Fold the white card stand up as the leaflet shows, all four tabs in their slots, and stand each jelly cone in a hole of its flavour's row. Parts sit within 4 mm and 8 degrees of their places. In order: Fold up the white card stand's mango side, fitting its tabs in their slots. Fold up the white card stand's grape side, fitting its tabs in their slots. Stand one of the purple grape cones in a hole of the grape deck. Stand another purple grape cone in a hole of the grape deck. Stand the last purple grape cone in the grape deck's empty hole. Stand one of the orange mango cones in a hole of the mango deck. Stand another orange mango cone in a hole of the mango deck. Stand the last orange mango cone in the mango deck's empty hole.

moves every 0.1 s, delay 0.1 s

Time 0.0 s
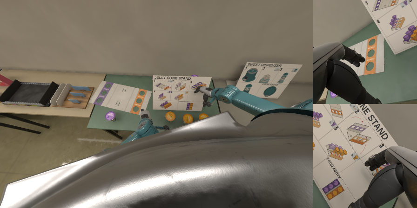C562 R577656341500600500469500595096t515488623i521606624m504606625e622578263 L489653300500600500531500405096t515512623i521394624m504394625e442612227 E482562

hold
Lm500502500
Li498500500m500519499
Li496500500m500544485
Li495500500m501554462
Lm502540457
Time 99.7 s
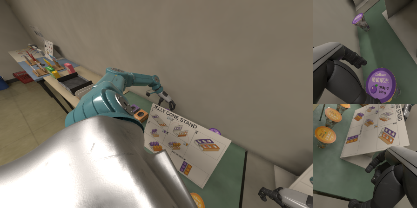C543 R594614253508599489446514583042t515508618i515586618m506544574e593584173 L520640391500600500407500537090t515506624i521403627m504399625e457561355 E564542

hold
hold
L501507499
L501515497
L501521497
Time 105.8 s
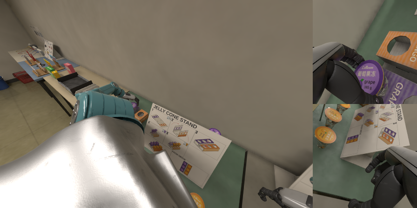C543 R594614253508599489446514583042t515508618i515586618m506544574e593584173 L452651408500600500409500459070t515494624i521408625m504410625e432575336 E564542

Lt500510500i500492500m500492500
Lt500510500m500492500
Li500497500
hold
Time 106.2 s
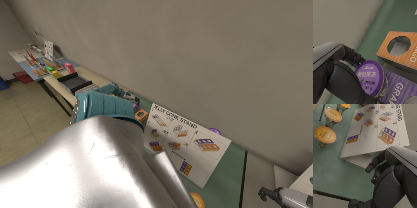C543 R594614253508599489446514583042t515508618i515586618m506544574e593584173 L452651408500600501409500459088t515505624i521402625m504402625e432575336 E564542

hold
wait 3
L500488500t500502500i500498500m500498500e494499496
L500475500e487494492
L499462500e482486491
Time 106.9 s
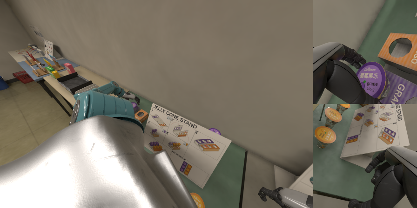C543 R594614253508599489446514583042t515508618i515586618m506544574e593584173 L452646408500600501409500459092t515507624i521400625m504400625e430574334 E564542

L501455499
L507452497500501500500
L515455493499502500500
L529469487499505500500e488482494
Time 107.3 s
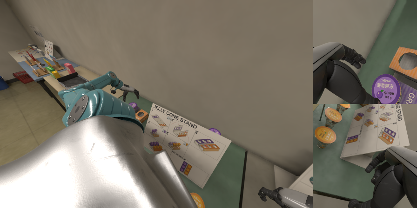C543 R594615253508599489446514583042t515508618i515586618m506544574e593584173 L455628407499600500408500460092t515507624i521400625m504400625e422566331 E564542

L542484482500507500500
L550494478500508500500
L552498477500508499500
L551500477500508499500
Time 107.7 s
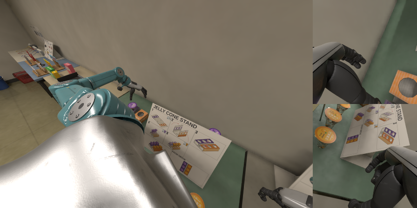C543 R594614253508599488446514583042t515508618i515586618m506544574e593584173 L472623399499600501405499469092t515507624i521400625m504400625e420562330 E564542

L551500478500508499500
L551501477499509500500
L552501477499509500500
L552500477500508500500e517495518
